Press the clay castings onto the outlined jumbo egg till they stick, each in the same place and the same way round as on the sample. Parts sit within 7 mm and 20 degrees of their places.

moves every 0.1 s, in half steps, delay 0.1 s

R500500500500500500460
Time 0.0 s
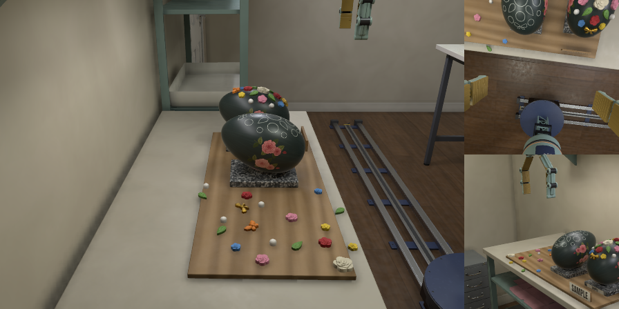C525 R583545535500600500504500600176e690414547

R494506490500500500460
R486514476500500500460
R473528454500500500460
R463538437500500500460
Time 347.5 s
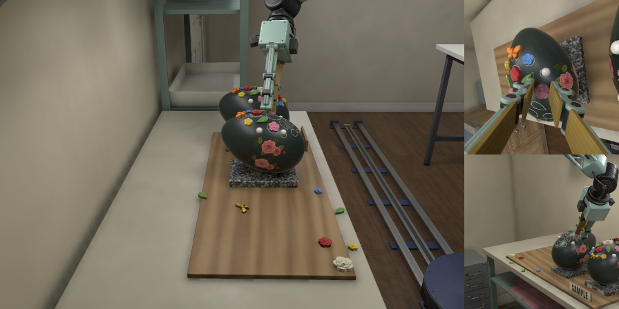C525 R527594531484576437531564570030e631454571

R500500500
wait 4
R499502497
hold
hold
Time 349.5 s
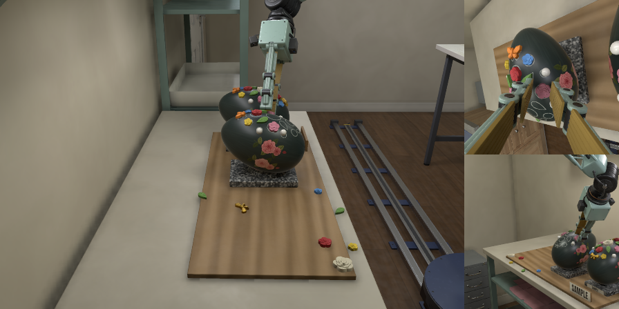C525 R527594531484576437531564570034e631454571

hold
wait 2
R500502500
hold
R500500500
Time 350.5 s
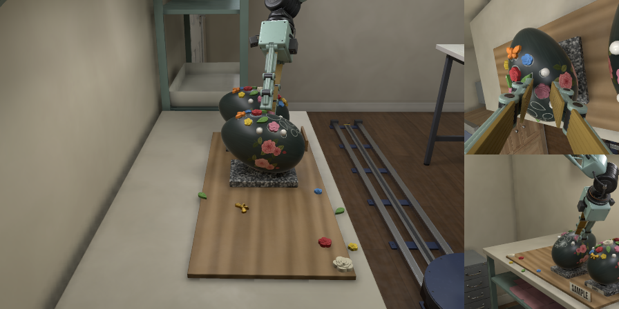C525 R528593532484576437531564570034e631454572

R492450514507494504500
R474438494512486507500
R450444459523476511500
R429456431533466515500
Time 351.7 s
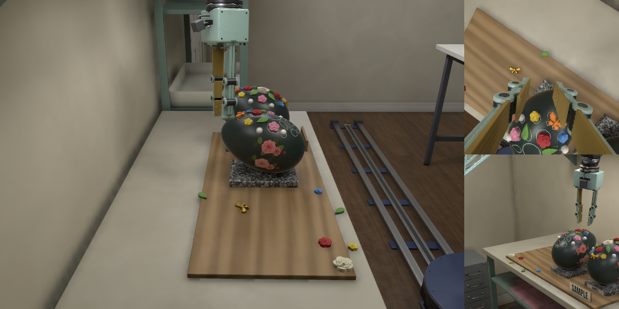C525 R493589499499599488453510588045e609484529

R461574452520468502500
R462592455515478502500
R468606460511486502500
R473610471
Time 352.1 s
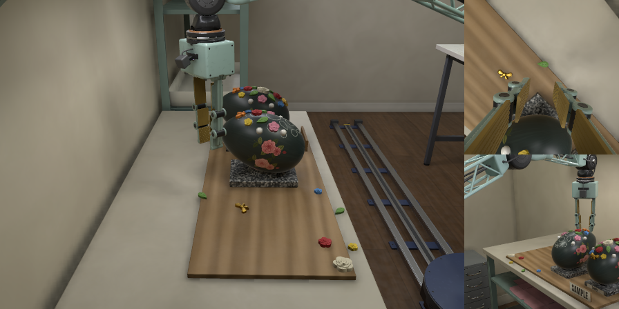C525 R485607489501600499438501579045e598511518

R483600481501498503500
R491582488
R495568493
R497546498
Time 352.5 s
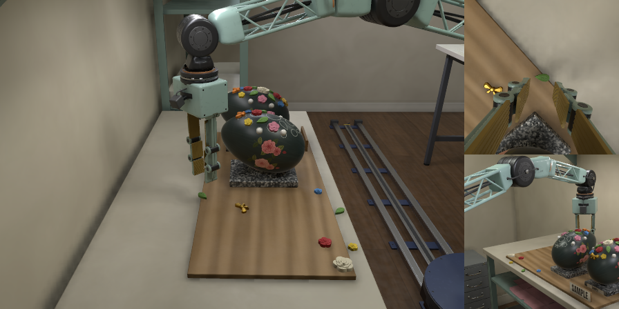C525 R483626487501600500438500578045e595523515

R498528499
R500514500
R500506500
hold
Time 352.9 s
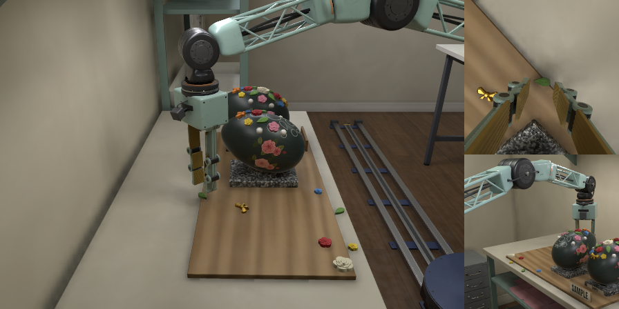C525 R482629487500600500438500578045e595523515

hold
R500512500500498500500
R500524500
R500528500
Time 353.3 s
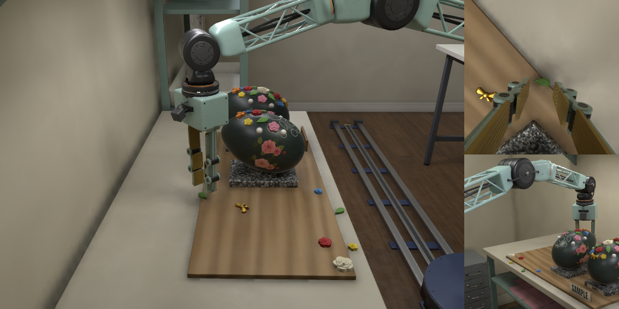C525 R482632487500600500437500578045e595524515

R502524501
R500516500
R500510500
R500504500
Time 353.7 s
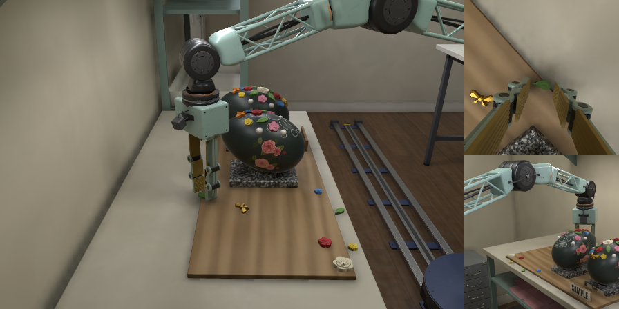C525 R482636487500600500437500578045e594526515

hold
R500500500500500500485
hold
hold
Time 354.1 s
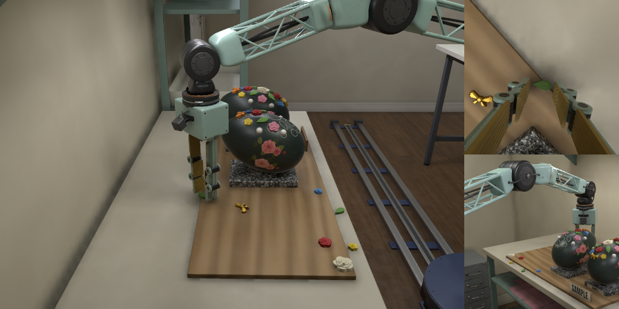C525 R482636487500600500437500578034e594526515

hold
R500498500
R500482500
R500462500500500500495
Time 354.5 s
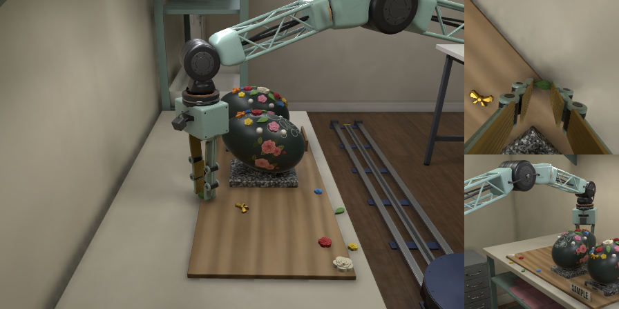C525 R482635487500600500437500578033e594525515

R505434499502498504500
R513420498506498506500
R524414498510496511500
R533426499512494512500
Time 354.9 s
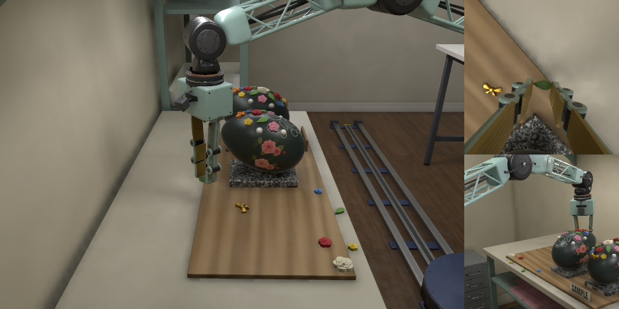C525 R485619486495600503436495576033e600508514

R543432497514494513500
R551434500515494514500
R557438501515494514500
R564440505517492515500
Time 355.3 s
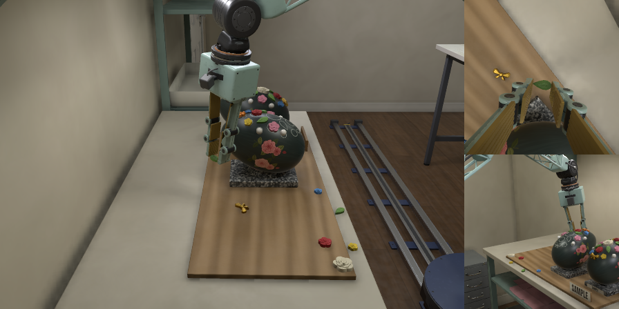C525 R496605486483598512433480572033e615481511

R571444509520492514500
R581444512521492515500
R587446518521494515500
R593450524519494511500
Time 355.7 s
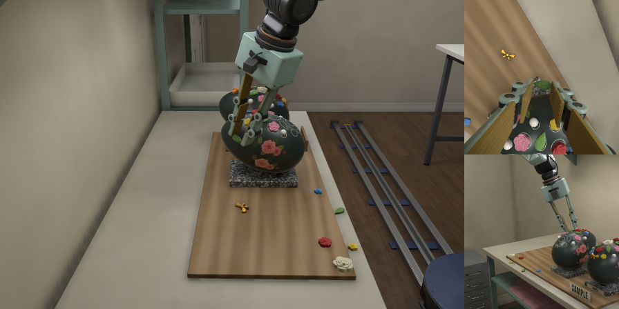C525 R513594489469592523433461563033e635458508

R595458532517496507500
R595466539511500504500
R589476545507502500500
R579488551
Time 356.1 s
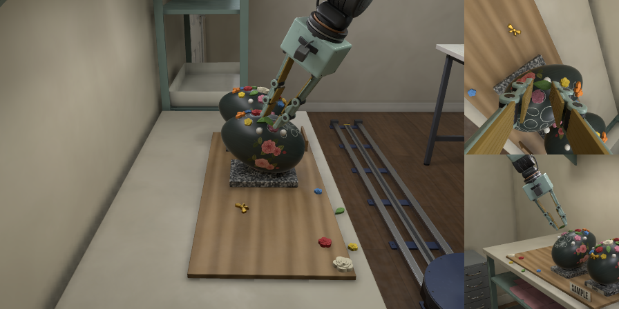C525 R533586496461587529434452558033e652441511

R556508547
R532522540
R507526527
R495522516
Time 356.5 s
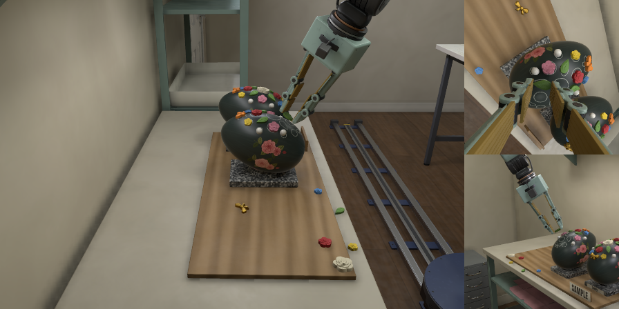C525 R542589504463588529434453558033e656438515

R494512506
hold
hold
hold
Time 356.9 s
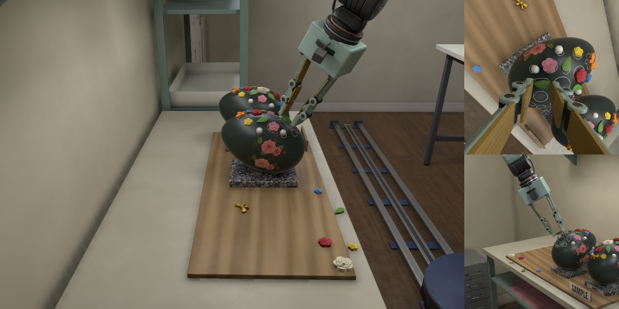C525 R541590505464588530434453558033e654439515

R496508502500498500500
R494514506
R494516506
R495512504
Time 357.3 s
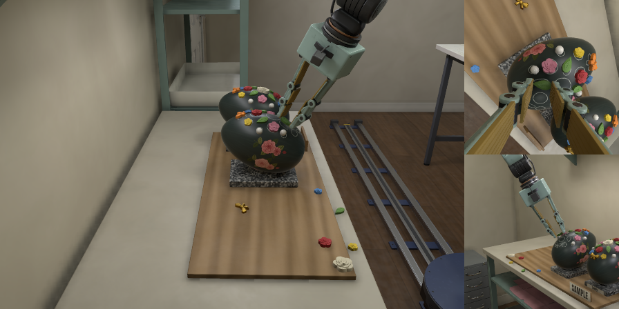C525 R540593506464588530433453558033e653440515

R496508502
R496508502
hold
hold
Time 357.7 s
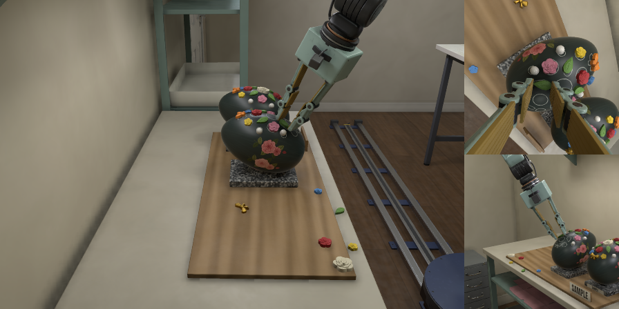C525 R540594507463588530433453558033e652440515

R500502500
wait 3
R500500500501500498510
hold
R500500500502500501500
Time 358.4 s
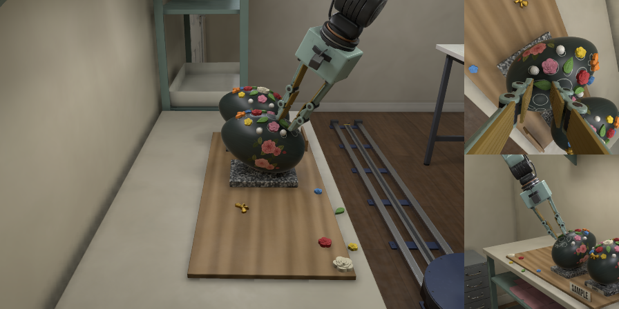C525 R540594506464588530433453558035e652441515

R503500499507500508500
R505500496513500517500
R508500493517500519492
R507502492514500515500
